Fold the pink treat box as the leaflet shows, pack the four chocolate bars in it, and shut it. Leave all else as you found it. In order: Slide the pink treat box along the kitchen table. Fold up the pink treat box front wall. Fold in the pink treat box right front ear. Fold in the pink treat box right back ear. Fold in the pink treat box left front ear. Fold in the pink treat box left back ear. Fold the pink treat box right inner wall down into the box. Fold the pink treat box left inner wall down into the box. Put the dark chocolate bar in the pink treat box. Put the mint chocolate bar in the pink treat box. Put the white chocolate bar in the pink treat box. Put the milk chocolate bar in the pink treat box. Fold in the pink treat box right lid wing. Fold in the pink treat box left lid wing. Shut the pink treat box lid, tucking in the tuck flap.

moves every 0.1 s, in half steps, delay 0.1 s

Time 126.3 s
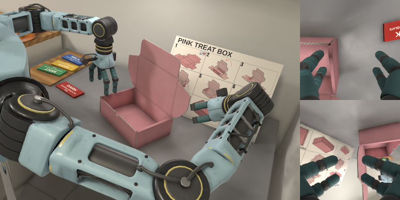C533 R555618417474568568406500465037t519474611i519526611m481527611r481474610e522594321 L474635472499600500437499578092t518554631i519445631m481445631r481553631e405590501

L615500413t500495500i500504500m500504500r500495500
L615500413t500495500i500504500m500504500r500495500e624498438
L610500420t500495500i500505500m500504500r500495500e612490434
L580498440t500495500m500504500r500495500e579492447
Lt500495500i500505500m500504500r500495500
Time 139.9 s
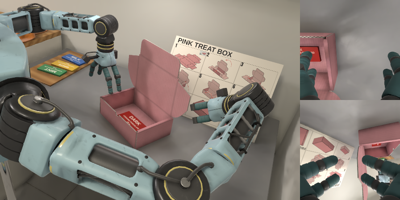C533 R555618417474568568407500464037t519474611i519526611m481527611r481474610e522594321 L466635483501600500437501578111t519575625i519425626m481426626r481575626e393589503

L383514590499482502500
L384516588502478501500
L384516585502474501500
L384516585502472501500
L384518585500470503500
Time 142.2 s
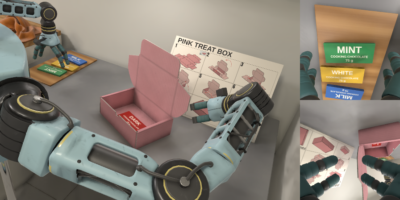C533 R555618418474568568406500465037t519474611i519526611m481527611r481474610e522595321 L402645533500600500407500536111t519575625i519425626m481426626r481575626e342578487

hold
hold
L498526499
L498554499
L498564499
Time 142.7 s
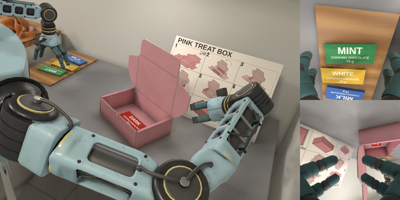C533 R555618418474568568406500465037t519474611i519526611m481527611r481474610e522595321 L403648533500600500407500536111t519575625i519425626m481426626r481575626e343578487

L500558497
L498538499
hold
hold
hold
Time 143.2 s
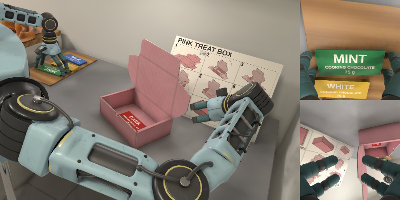C533 R555618418474568568406500465037t519474611i519526611m481527611r481474610e522594321 L403656533500600500407500536111t519575625i519425626m481426626r481575626e344579488

hold
L500498497t500496503i500506503m500502502r500495503
hold
Li500505503m500503502r500495503
Lt500495503i500504503m500504503r500495503
Lt500494503i500503502m500505503r500495503
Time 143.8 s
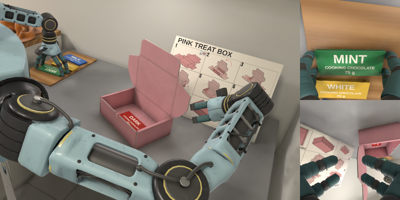C533 R555618418474568568406500465037t519474611i519526611m481527611r481474610e522595321 L403656532500600500407500536111t519571628i519429628m481428628r481571629e344579488

Lt500494503i500505503r500494503
Lt500498501i500503501m500502501r500497501
Lt500493503i500513505m500511504r500488504
Lt500486504i500523506m500522506r500479506
Lt500482505i500529507m500528507r500472506
hold
Lr500473506
L498500499
L498490499
L500472497
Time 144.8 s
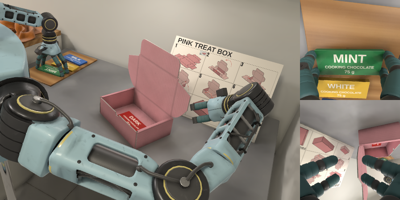C533 R555618417474568568406500465037t519474611i519526611m481527611r481474610e522595321 L403656532500600500407500536111t519568630i519431630m481431629r481567630e344579488

L507438490501502498500e489498492
L517412478501506498500e489500492
L538418449500514500500
L560440423500522500500
L577464403500526500500
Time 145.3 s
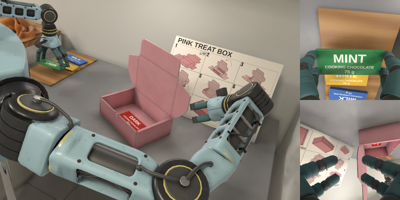C533 R555618418474568568407500465037t519474611i519526611m481527611r481474610e522594321 L406644528500600500408500540111t519567630i519431630m481431629r481567630e342579487

L585476393500528500500
L585482389499530502500
L587486387498530499500
L587486387498530499500
L588486389498530499500
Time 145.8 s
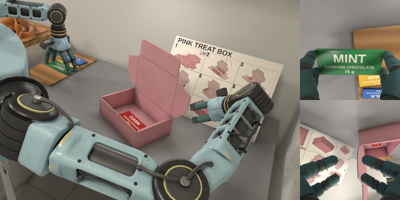C533 R555618418474568568407500465037t519474611i519526611m481527611r481474610e522594321 L423639507500600501418499557111t519567630i519431630m481431629r481567630e349581492

L588486389498530499500
L587486390498530499500
L587486390498530499500
L590486393498528499500e621522538
L599488401498522499500e637524530
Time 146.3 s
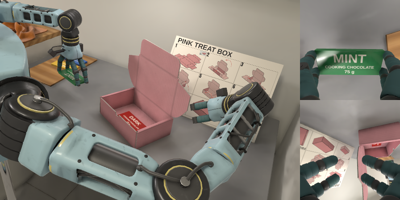C533 R555618418474568568406500465037t519474611i519526611m481527611r481474610e522594321 L442636483500600500432500574111t519567630i519431630m481431629r481567630e368586501

L608490416500516500500e646518522
L617494427e651522508
L622496437e651514495
L627498440
L627498443
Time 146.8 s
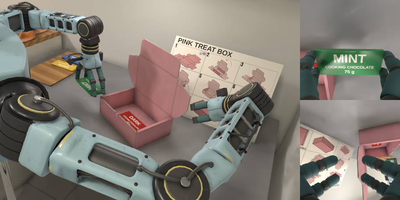C533 R555618418474568568406500465037t519474611i519526611m481527611r481474610e522594321 L463635470499600500438499578111t519567630i519431630m481431629r481567630e398590502

L629498444
L628498446
L628498446
L623498449
L588498463
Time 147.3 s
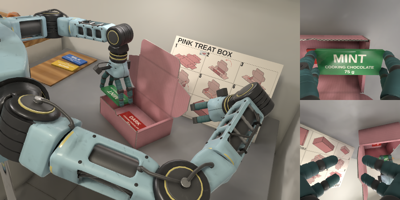C533 R555618417474568568406500465037t519474611i519526611m481527611r481474610e522594321 L489635459499600500438499578111t519567630i519431630m481431629r481567630e424590492

L550500480
hold
hold
hold
hold
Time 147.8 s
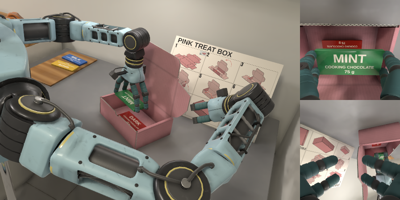C533 R555618417474568568406500465037t519474611i519526611m481527611r481474610e522594321 L498635455499600500438499578111t519567630i519431630m481431629r481567630e430590488

hold
L497498500
L496498502
L495498504
hold
hold
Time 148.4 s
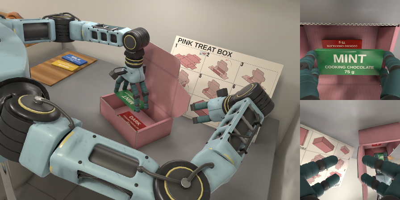C533 R555618417474568568407500465037t519474611i519526611m481527611r481474610e522594321 L498635455500600500438500578111t519567630i519431630m481431629r481567630e429590488

hold
L512522481
L524546465
L522576467
L514592478498500499500
L504588491e503532490
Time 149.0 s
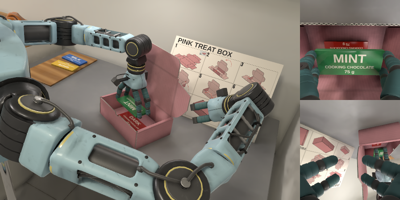C533 R555618417474568568406500465037t519474611i519526611m481527611r481474610e522594321 L501643451499600500438499578111t519567630i519431630m481431629r481567630e432594485

L498572499e496528495
L497546500e498518496
Le500510497
hold
hold
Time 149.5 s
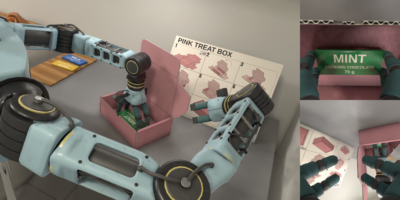C533 R555618417474568568407500465037t519474611i519526611m481527611r481474610e522594321 L501655451500600500438500578111t519567630i519431630m481431629r481567630e432598484

hold
Lt500488504i500521506m500519506r500480506
L497490500t500496501i500507502m500506502r500494502
L497450500t500501499i500499499m500499499r500501499
L495406504t500503498i500497498m500497498r500503498
L478384519t500505497i500495497m500495497r500505497
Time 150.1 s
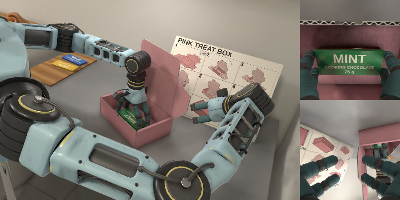C533 R555618417474568568407500465037t519474611i519526611m481527611r481474610e522594321 L501646451500600500438500578111t519570629i519429628m481429628r481570629e432596485

L457390540m500496498
L431426569t500504498r500504498
L411462593e408480563
L398486606r500502499e391492563
L392498611e381498556
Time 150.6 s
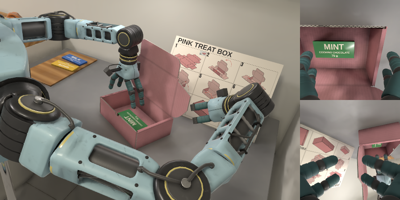C533 R555618417474568569407500464037t519474611i519526611m481527611r481474610e522594321 L489635464501600500438501578111t519574626i519425626m481426626r481574627e419590495

L389502612e375498547
L389504612e372494537
L389506612502498501500
L389508612500494503500
L389512612500486503500
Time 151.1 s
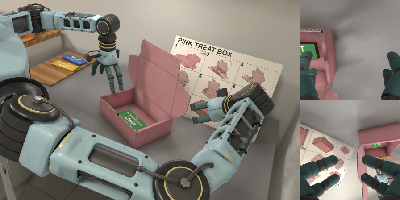C533 R555618417474568568407500465037t519474611i519526611m481527611r481474610e522594321 L468635486501600500437501578111t519574626i519425626m481425626r481575626e393589503

L389514612500478503500
L389516612502474501500
L391518613502470501500
L392518611502470501500
L392518611502470501500
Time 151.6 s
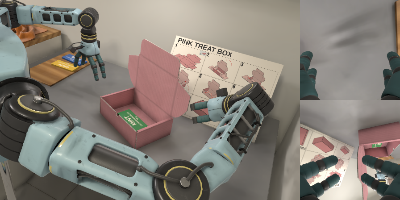C533 R555618417474568568407500465037t519474611i519526611m481527611r481474610e522595321 L447639509501600499425501566111t519574626i519425626m481425626r481575626e370587501

L393518610502470501500
L393518610502470501500
L393518610502468501500
L392518611502468501500
L393518610502468501500
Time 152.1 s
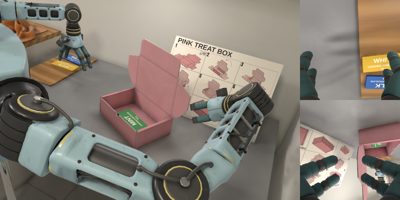C533 R555618418474568568407500465037t519474611i519526611m481527611r481474610e522595321 L426643532501600499412501548111t519574626i519425626m481425626r481575626e358585497

L398516603502470501500
L424512575
L456506542502488501500
hold
hold
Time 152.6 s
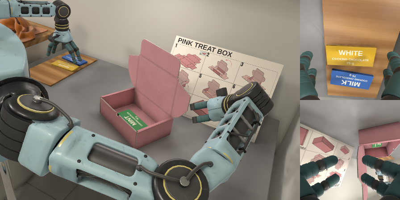C533 R555618418474568568406500465037t519474611i519526611m481527611r481474610e522595321 L413645546500600499407501536111t519574626i519425626m481425626r481575626e355584496

hold
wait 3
L502498497
hold
hold
L501498496
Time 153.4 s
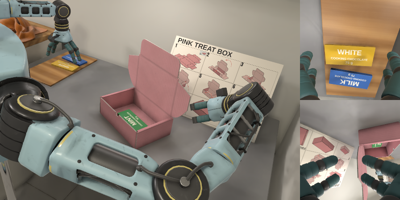C533 R555618418474568568406500465037t519474611i519526611m481527611r481474610e522595321 L413645546500600500407500536111t519574626i519425626m481425626r481575626e355584496

hold
hold
hold
L502528504500506500500
L503554510500510500500
L502566507
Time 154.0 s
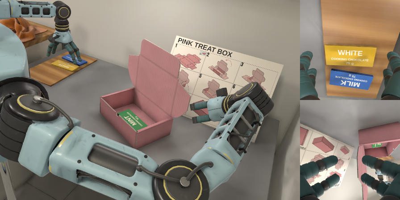C533 R555618417474568568406500465037t519474611i519526611m481527611r481474610e522595321 L413648546500600500408500538111t519574626i519425626m481425626r481575626e356585496

L502558504
L500538500
hold
hold
hold
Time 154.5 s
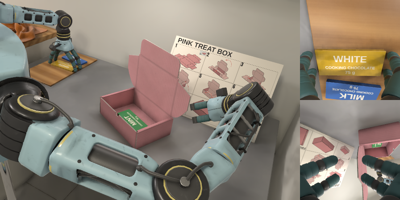C533 R555618418474568568406500465037t519474611i519526611m481527611r481474610e522594321 L414656547500600500408500540111t519574626i519425626m481425626r481575626e358586497

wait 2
Lt500495503i500505503m500506503r500495503
L498498499501502498500
Lr500495503
Lt500495503i500504503m500504503r500495503
L500500497500500500500t500495503i500504503m500504503r500494503
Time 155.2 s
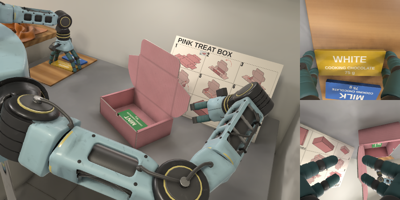C533 R555618417474568568407500465037t519474611i519526611m481527611r481474610e522594321 L413656547500600500409500541111t519571628i519429628m481429628r481571628e357586497

Lt499500500i500505503m500499500
Lt500496501i500507502m500507502r500493502
Lt500489503i500517505m500517505r500484505
Lt500482505i500526506m500527506r500475506
Li500527507m500527507r500473507
Lt500483505
hold
L498500499
L498488499
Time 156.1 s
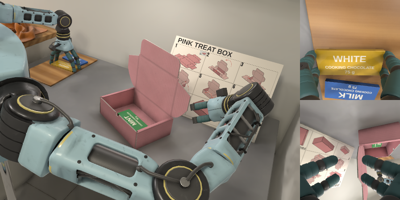C533 R555618417474568568406500465037t519474611i519526611m481527611r481474610e522595321 L414656547500600500409500540111t519568629i519431630m481431630r481568630e357586497

L500472497
L507438490500502500500
L517412478500506500500
L537416450500512500500
L559440421500518500500
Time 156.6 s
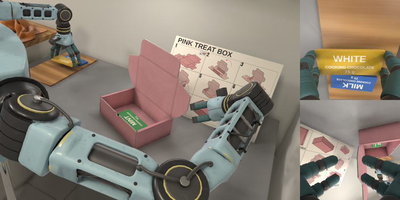C533 R555618418474568568407500465037t519474611i519526611m481527611r481474610e522594321 L416645544500600500410500543111t519568629i519431630m481432630r481568630e356584496

L575464403500522500500
L583478395500524500500e520502513
L586484392500524500500e531502516
L585486389500524500500
L587486387498526499500
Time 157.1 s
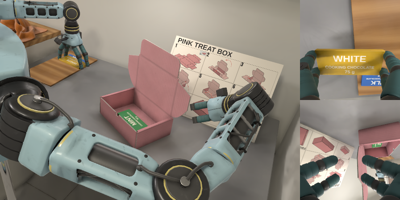C533 R555618418474568568407500465037t519474611i519526611m481527611r481474610e522594321 L432640524500600501417499556111t519568630i519431630m481431630r481568630e359584498

L587486387498526499500
L587486387497526500500
L588486389498526499500
L587486390498526499500e583512519
L587486390498524499500e592508517
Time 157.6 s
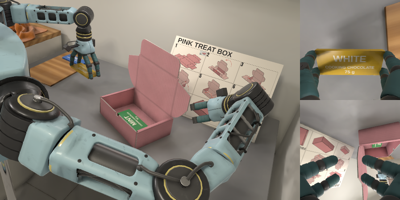C533 R555618418474568568406500465037t519474611i519526611m481527611r481474610e522594321 L449637502500600500429500570111t519568630i519431630m481432630r481568630e373588502

L587488393500522500500
L589490394500518500500
L594492398500514500500
L599494401
L602496404
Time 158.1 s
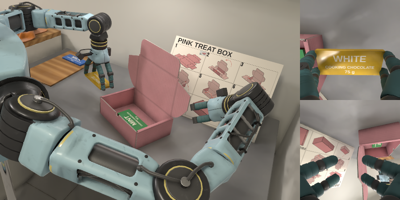C533 R555618417474568568406500465037t519474611i519526611m481527611r481474610e522594321 L468636482499600501437499578111t519568630i519431630m481432630r481568630e395590503

L601496405
L601496405e620500463
L602498407
L602498407
L599498411
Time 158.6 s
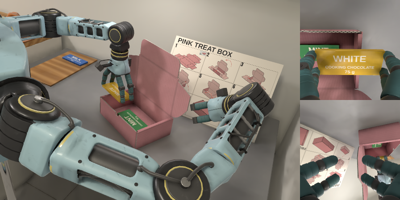C533 R555618417474568568406500465037t519474611i519526611m481527611r481474610e522594321 L490635461499600501438499578111t519568630i519431630m481432630r481568630e420590495

L571498435
hold
hold
hold
L498498499500500497500
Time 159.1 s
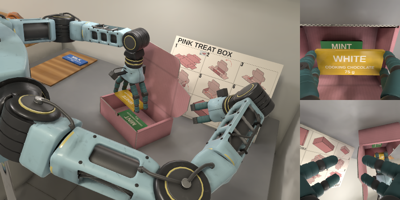C533 R555618417474568568406500465037t519474611i519526611m481527611r481474610e522594321 L497635455499600501438499578111t519568630i519431630m481432630r481568630e429590488

hold
hold
L514520485t500483505m499527506r499475506
L526542469
L526568469
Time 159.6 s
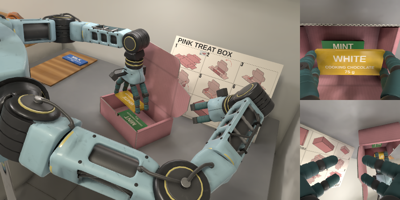C533 R555618417474568568406500465037t519474611i519526611m481527611r481474610e522594321 L499638453500600500438500578111t519568630i519431630m481432630r481568630e431591487

L516580479
L505578494
L498564499
L496540499498500499500
hold
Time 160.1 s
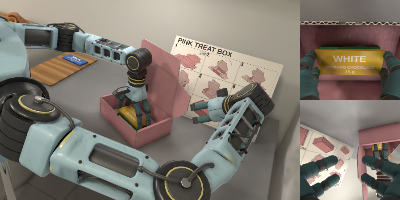C533 R555618417474568568407500465037t519474611i519526611m481527611r481474610e522594321 L501652450500600500438500578111t519568630i519431630m481432630r481568630e433597484

hold
L497502500
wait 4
L496500502
hold
hold
L496500502
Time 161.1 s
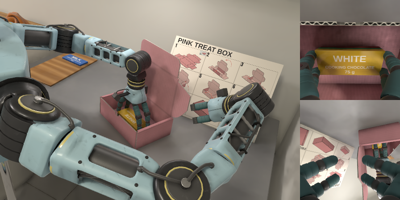C533 R555618417474568568406500465037t519474611i519526611m481527611r481474610e522594321 L501653450500600500438500578111t519568630i519431630m481432630r481568630e432598484

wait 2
Lt500491503i500513504m500513504r500488504
L497490500t500501500i500501500m500501500r500501500e506490499
L497452500t500502500i500498499m500498499r500502499e505472504
L494410505t500504499i500496498m500496498r500504498
L475394526t500508495i500493495m500492495r500507495
L452406554t500506496i500495497m500495497r500505497
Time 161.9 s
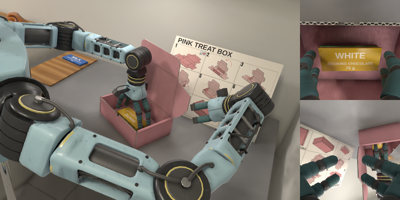C533 R555618417474568568407500464037t519474611i519526611m481527611r481474610e522594321 L501644451500600500438500578111t519571629i519429628m481429628r481571629e431593486

L431440583
L415470604t500500499
L406490612t500499500
L401500616
L400502617e382494544
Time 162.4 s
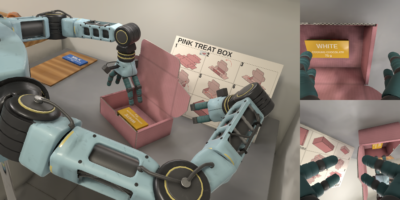C533 R555618417474568568407500464037t519474611i519526611m481527611r481474610e522594321 L485635471501600500438501578111t519575625i519424626m481425626r481575626e414591498

L400504617e384488535
L400506620500498503500
L403508620500494503500
L406510622502490501500
L409512622502488501500
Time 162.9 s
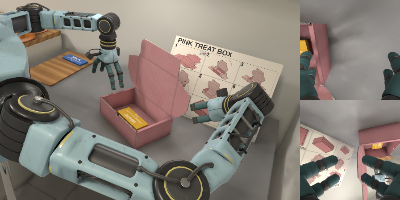C533 R555618417474568568407500465037t519474611i519526611m481527611r481474610e522595321 L467636495501600499436501577111t519575625i519424626m481425626r481575626e390589503

L412514624502486501500
L414514625502484501500
L414514625502484501500
L414514625502484501500
L414516625502484501500
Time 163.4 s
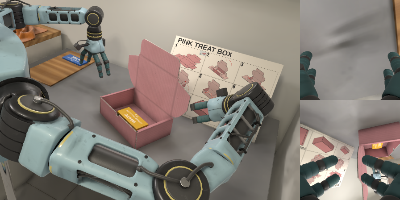C533 R555618418474568568407500465037t519474611i519526611m481527611r481474610e522595321 L450639520500600499429501570111t519575625i519424626m481425626r481575626e375588502

L414516625502482501500
L415516624502482501500e476490495
L415516624502482501500
L415514624503484500500
L415514624503484500500
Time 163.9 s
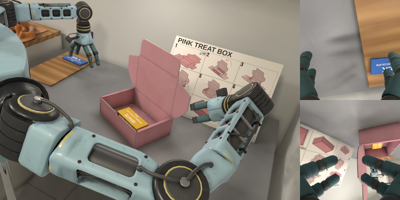C533 R555618418474568568406500465037t519474611i519526611m481527611r481474610e522595321 L434643545500600499421501561111t519575625i519424626m481425626r481575626e371587501

L415514624503484500500
L420514617503484500500
L442512584502488501500
L467506548
hold
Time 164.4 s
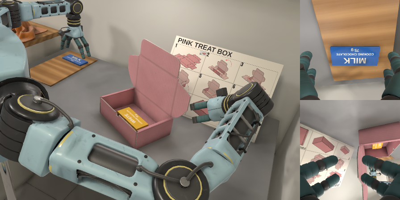C533 R555618418474568568406500465037t519474611i519526611m481527611r481474610e522595321 L420645566501600499416501554111t519575625i519424626m481425626r481575626e377588503

hold
hold
hold
L506526495
L510550490
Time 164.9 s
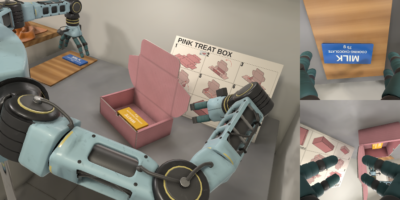C533 R555618418474568568406500465037t519474611i519526611m481527611r481474610e522595321 L420645567500600500415500553111t519575625i519424626m481425626r481575626e378588503

L509562492502500501500
L505556494
L502536497
L500518497
hold
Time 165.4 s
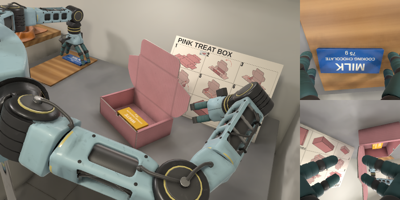C533 R555618418474568568406500465037t519474611i519526611m481527611r481474610e522595321 L421656566500600500415500553111t519575625i519424626m481425626r481575626e379591502

hold
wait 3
L501498496
L501496496
hold
hold
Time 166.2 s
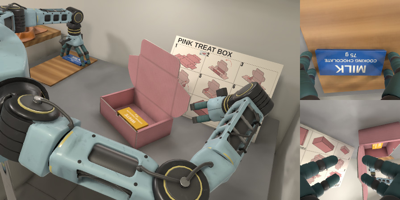C533 R555618418474568568407500465037t519474611i519526611m481527611r481474610e522595321 L421656566500600500415500553111t519575625i519424626m481425626r481575626e379592502

hold
L498498496t500497502i500505503m500505503r500494503
hold
Lt500497502i500505503m500505503r500494503
Lt500497503i500505503m500505503r500496503
Lt500496503i500505503m500504503r500501500
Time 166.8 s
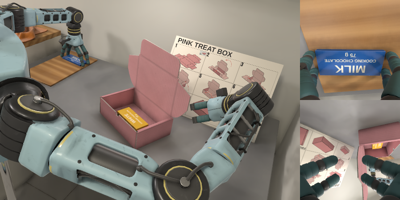C533 R555618418474568568407500465037t519474611i519526611m481527611r481474610e522595321 L421656565500600500415500553111t519572628i519429629m481429629r481570629e378591502

L498500499t500495503i500505503m500505503r500502499
L498500499t500494502i500501500m500499500
Lt500492503i500510503m500510503r500488504
Lt500486505i500521506m500521506r500478508
Lt500481505i500530507m500530507r500470508
Lr500473507
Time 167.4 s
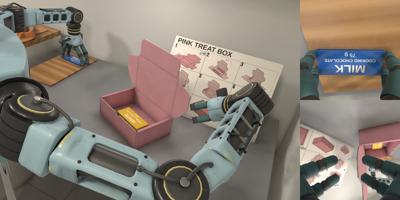C533 R555618417474568568406500465037t519474611i519526611m481527611r481474610e522595321 L421656566500600500415500553111t519568630i519432630m481431630r481568630e378591502

Lt500482505
L498500499
L498490499
L500472497
L504438491500502500500
L515412476501504498500
